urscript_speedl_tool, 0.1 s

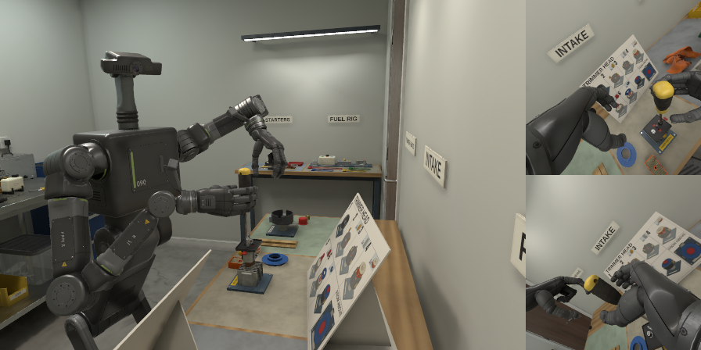R -62 242 981, 64 2 77, 77 -1 -64, 60, tips 15 9 124, 21 85 126, 4 84 125, -12 85 121, -28 87 109. L 3 215 1075, -13 97 -19, -82 0 57, 55, tips 15 -12 124, 24 -82 125, 6 -82 125, -10 -41 66, -22 -39 60. Base. Camera 1420, -1 20 98, 100 3 0

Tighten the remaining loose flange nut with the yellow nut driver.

speedl(in_tool([-0.005, 0.002, -0.129, 0.19, -0.04, 0.00]), a=5) # right
rq_move(93) # right
set_thumb([0.000, 0.000, 0.000]) # right
set_index([0.000, 0.000, 0.000]) # right
set_middle([0.000, 0.000, 0.000]) # right
set_ring([0.000, 0.000, 0.000]) # right
set_little([0.000, 0.000, 0.000]) # right
speedl(in_tool([0.210, 0.026, 0.040, 0.05, -0.50, -0.19]), a=5) # left
rq_move(108) # left
set_thumb([0.000, 0.000, 0.000]) # left
set_index([0.000, 0.000, 0.000]) # left
set_middle([0.000, 0.000, 0.000]) # left
set_ring([0.000, 0.000, 0.000]) # left
set_little([0.000, 0.000, 0.000]) # left
set_base([0.000, 0.000, 0.00])
